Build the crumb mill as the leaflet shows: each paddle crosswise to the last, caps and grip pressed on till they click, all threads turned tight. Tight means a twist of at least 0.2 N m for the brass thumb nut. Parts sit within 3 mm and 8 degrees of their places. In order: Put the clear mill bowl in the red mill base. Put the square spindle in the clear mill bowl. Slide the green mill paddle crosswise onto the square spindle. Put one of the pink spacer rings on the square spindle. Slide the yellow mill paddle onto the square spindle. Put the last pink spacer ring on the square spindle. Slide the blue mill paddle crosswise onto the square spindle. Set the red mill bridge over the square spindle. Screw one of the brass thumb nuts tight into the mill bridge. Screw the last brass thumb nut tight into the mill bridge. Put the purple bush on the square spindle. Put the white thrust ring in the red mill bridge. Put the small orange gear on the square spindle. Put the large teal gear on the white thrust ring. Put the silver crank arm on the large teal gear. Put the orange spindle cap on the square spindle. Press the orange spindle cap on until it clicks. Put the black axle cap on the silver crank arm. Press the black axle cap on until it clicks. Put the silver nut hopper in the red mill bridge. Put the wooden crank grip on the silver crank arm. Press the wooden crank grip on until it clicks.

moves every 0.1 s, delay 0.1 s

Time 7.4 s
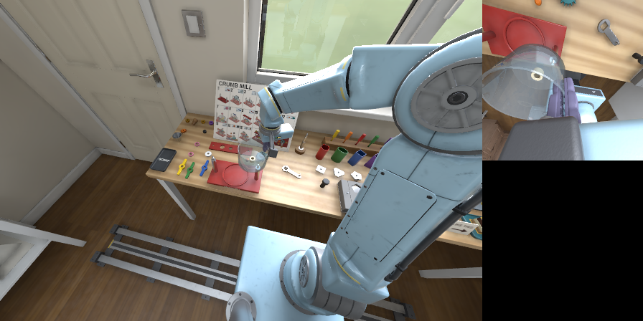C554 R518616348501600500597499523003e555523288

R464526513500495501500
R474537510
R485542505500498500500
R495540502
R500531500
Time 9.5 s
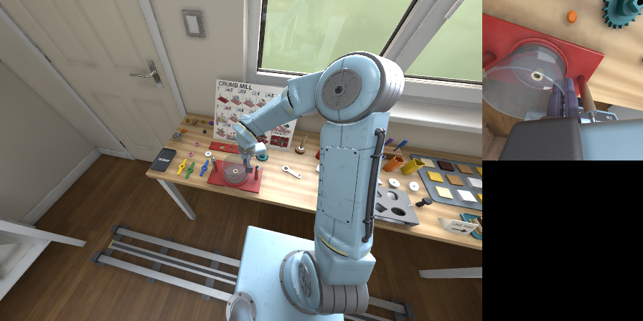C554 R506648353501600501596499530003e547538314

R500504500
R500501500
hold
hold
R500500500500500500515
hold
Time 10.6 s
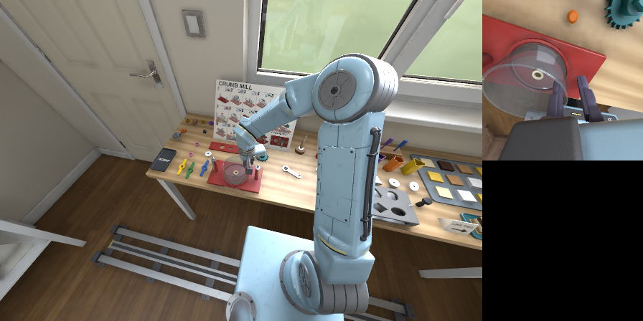C554 R506648353501600501596499530021e547538314

R498478499
R500471499
R503473501
R506480502
R514489506
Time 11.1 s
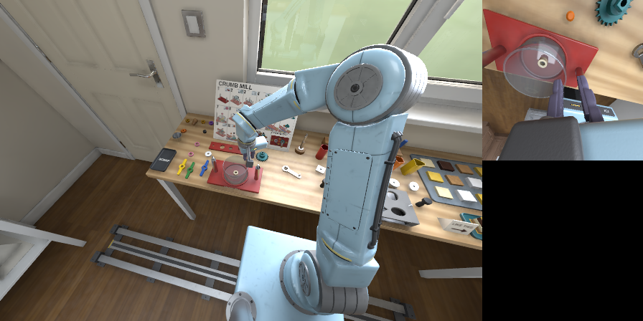C554 R507636353500600501596499530021e550533307

R524495510e516499499
R537497516e522501500
R548496521e526501500
R555495524e528502499
R559495525e529504500
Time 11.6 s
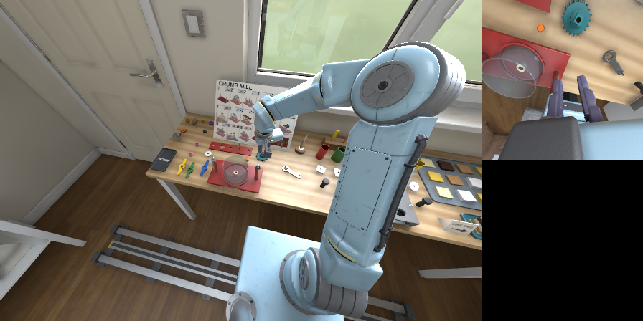C554 R528633363500600501596500530021e562533306

R559495525
R559494525
R560495526
R558495525
R552496522
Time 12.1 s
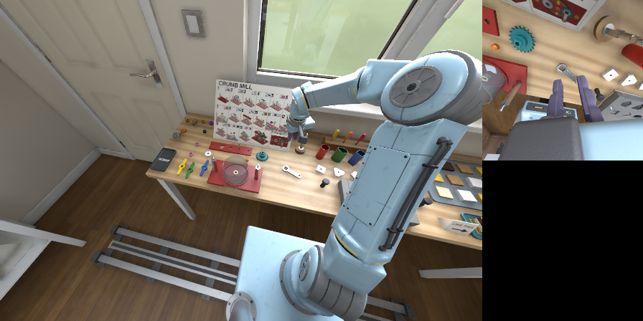C554 R560630376500600501595500530021e576537308

R544496519
R532497513
R520498508
R509499504500500500500
R503500502
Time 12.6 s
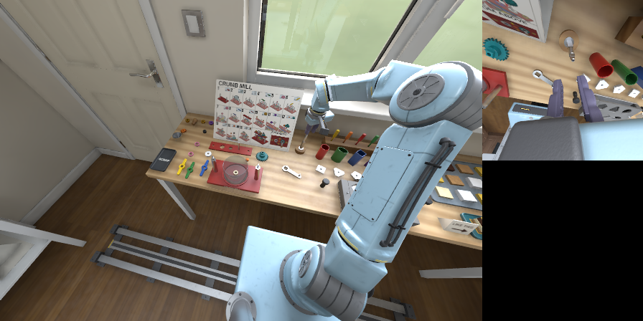C554 R575629383500600500595500530021e583541310

hold
hold
hold
R501504505
R502510510
R503515511
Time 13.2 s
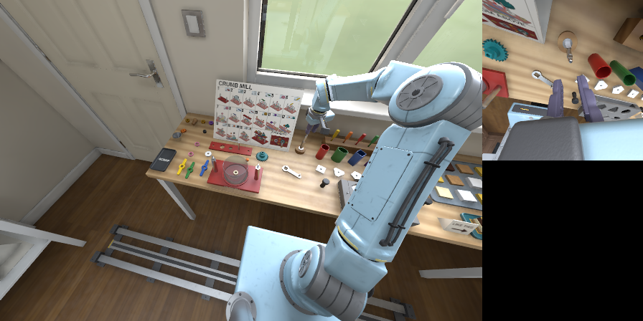C554 R576630385500600501596500530021e583543312

R502516510
R502518506
R501521502e506510509
R500522500e506510508
R500521500
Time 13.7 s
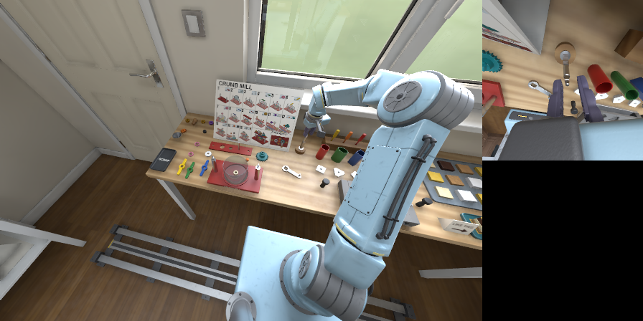C554 R577640388500600500595500530021e586549318

R501517500
R502511501
hold
R501501500
hold
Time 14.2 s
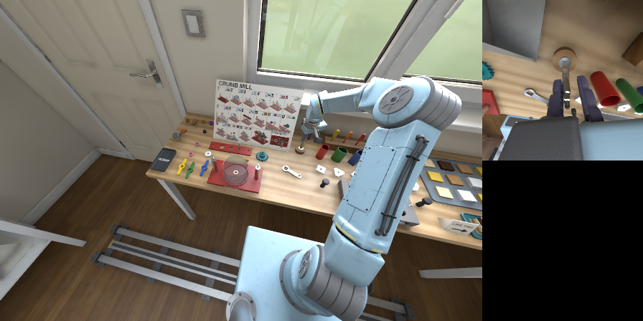C554 R577646388500600500595500530021e586551320

hold
R500500500500500500479
hold
hold
hold
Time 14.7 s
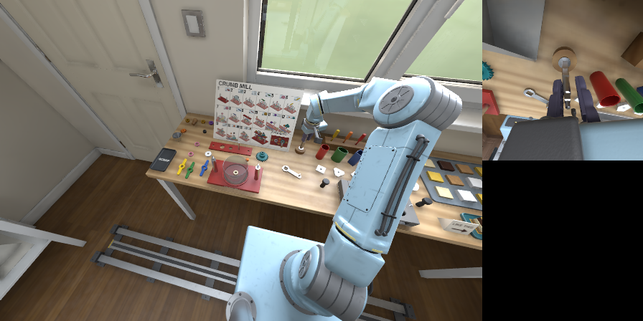C554 R577646388500600501595500530010e586551320

hold
hold
R500499500
R499492500
R499484500
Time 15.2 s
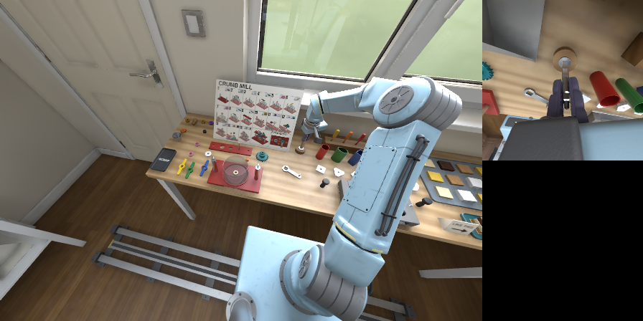C554 R577646388500600500595500530009e586550319

R499478500
R498478499
R492483496500502500500
R484489493
R472491488499503500500
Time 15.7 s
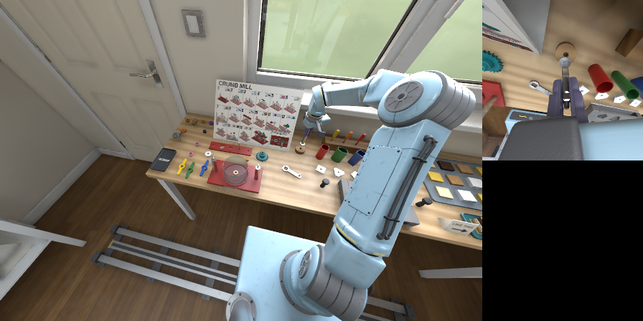C554 R575636387500600501596500528009e583545315

R461491483499504500500
R451489479500505500500
R446488476500505500500
R444487474500505500500e475483486
R443487475500505500500
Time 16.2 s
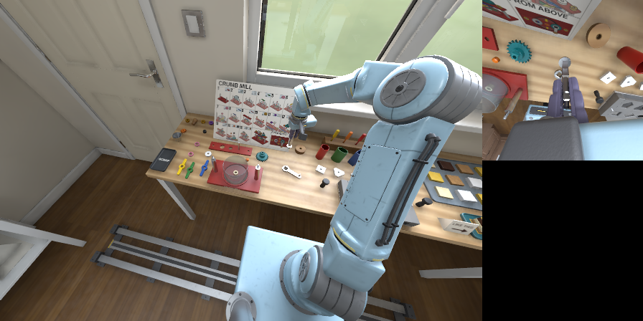C554 R551631376500600500598500520009e570536309

R444488476500506500500
R443488475500506501500
R443487474500506501500
R445487476500505500500
R447488477500505500500
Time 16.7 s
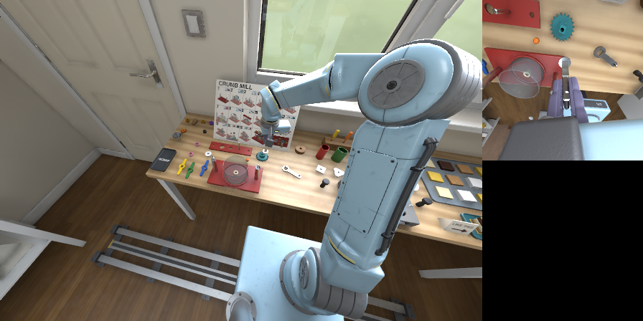C554 R520624363500600501600500509009e555530302

R450491478500505500500
R454499480500505501500
R461510483500505501500
R473523488500504500500
R483532493500502500500
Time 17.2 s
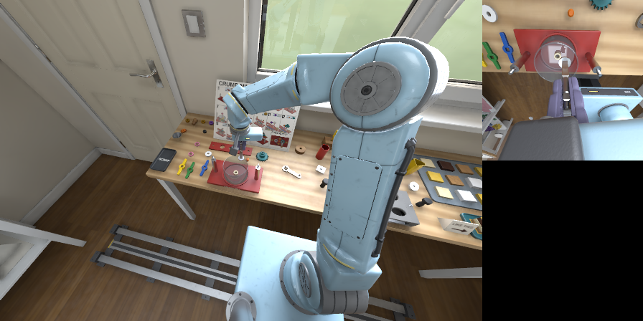C554 R496624352500600501600500500009e543530302

R492529497
R498518499
R500508500
R501504500
hold
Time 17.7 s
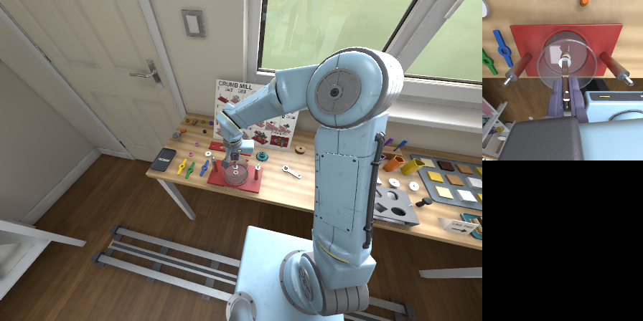C554 R493635351500600501600500499009e541534307

hold
hold
R500503497e502501502
R501507493
R501509495
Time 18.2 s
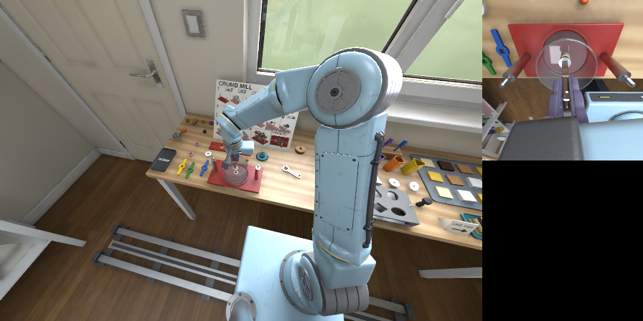C554 R493637349500600501600500499009e541534307

R501509498
R500510500
R500509500
R500508500
R500507500
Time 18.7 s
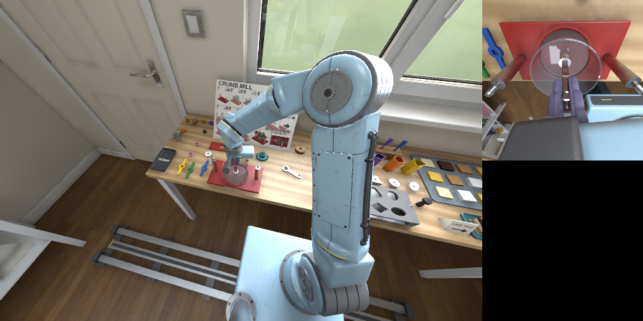C554 R493642349500600501600500499009e540536310

R500504500
hold
hold
R500503500500500500510
R500503500500500500509
hold
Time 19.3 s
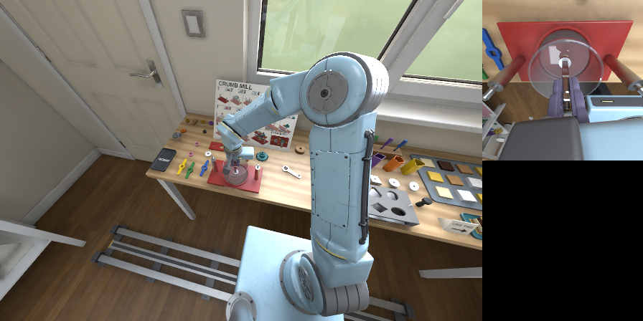C554 R493643349500600501600500499018e540536310

hold
R500496500
R499491500
R498482500
R499472500
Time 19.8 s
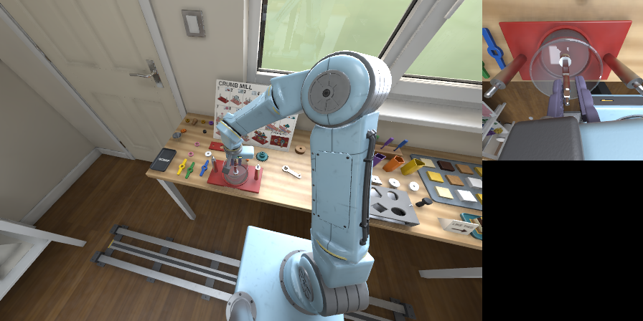C554 R493639349500600501600500499018e540535308

R499469500
R500475499
R500485500
R500493500
hold
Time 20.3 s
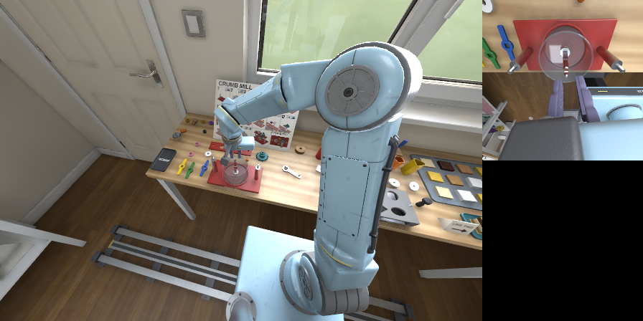C554 R493628349500600501600500499018e542531302

hold
hold
B500502500
B500506500
B500514500
B500521500
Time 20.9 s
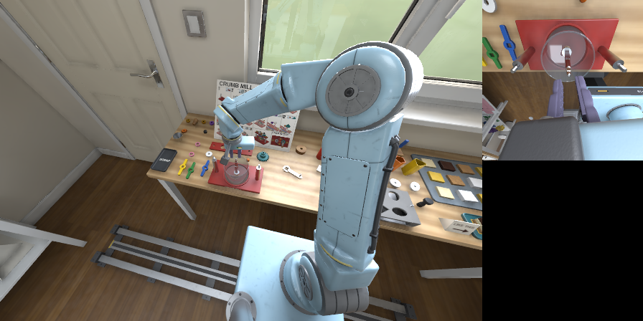C554 R493628349500600501600500499018e542531303

B500529500
B500535500
B500541499
B500547499
B500553500
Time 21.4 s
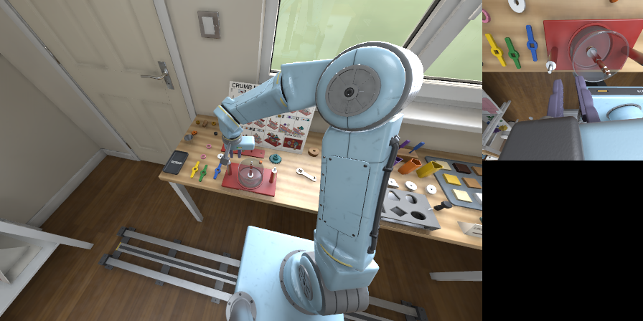C554 R493628349500600501600500499018e542531302

B500557500
B500561500
B500564499
B500567499
B500567500
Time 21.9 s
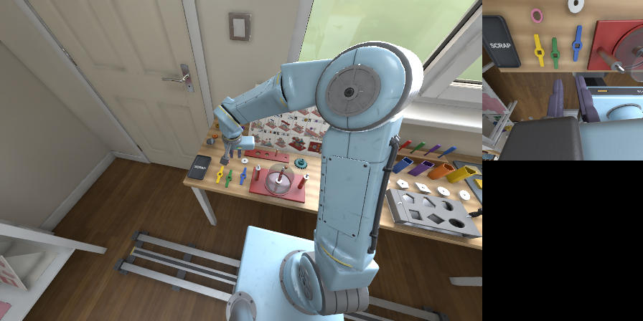C554 R493628349500600501600500499018e542531302

B499570500
B499569500
B500570499
B500568499
B500566499
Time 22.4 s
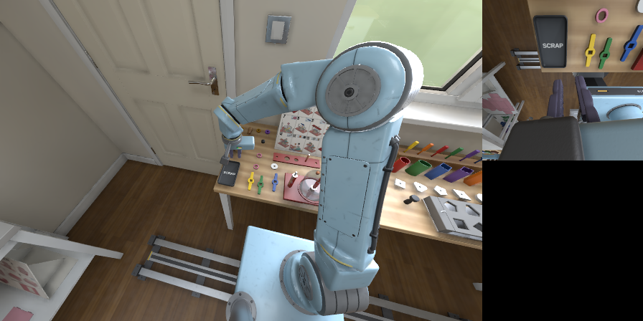C554 R493628349500600501600500499018e542531302

B500562500
B500560500
B499556500
B499550500
B500544500
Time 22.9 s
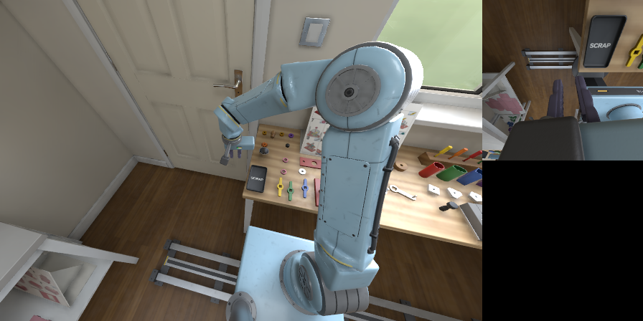C554 R493628349500600501600500499018e543531303

B500538499
B500532499
B500526500
B500519500
B500511500
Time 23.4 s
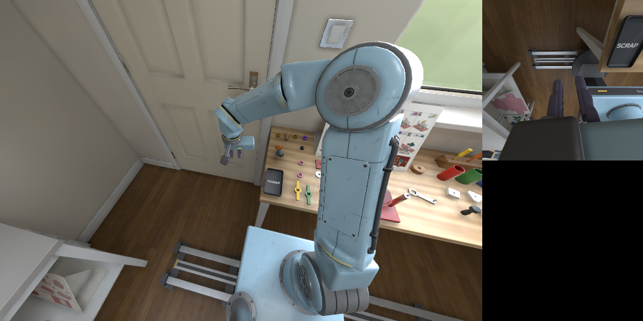C554 R493628349500600501600500499018e543531302

hold
hold
hold
hold
R500499500500500500521
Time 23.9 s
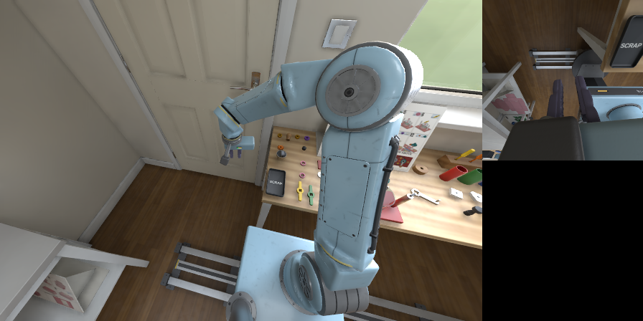C554 R493628349500600501600500499018e542531302

R504495499499499500500
R508491497498499500500
R516496495497498500500
R525506493495497499500
R538515490493496499500
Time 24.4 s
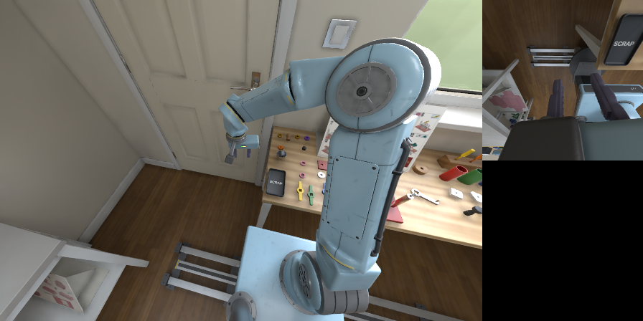C554 R500627347501600496600499502039e546529301

R549520486492495499500
R556522483491495498500
R558522483490494498500
R561524483489494498500
R561524483489494498500e529508509
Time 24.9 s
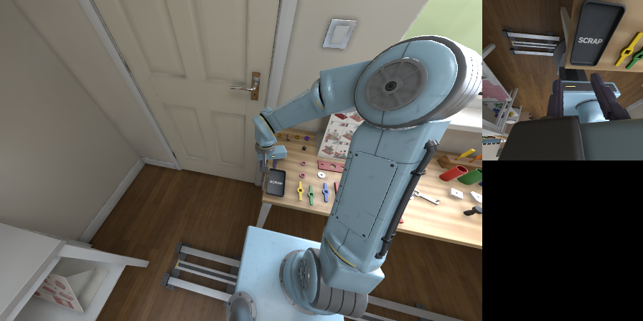C554 R530639338504598479599498512039e559530302

R558523483489494498500
R559522483490494499500
R558522483490494499500
R554521484491494498500
R543518488492495498500
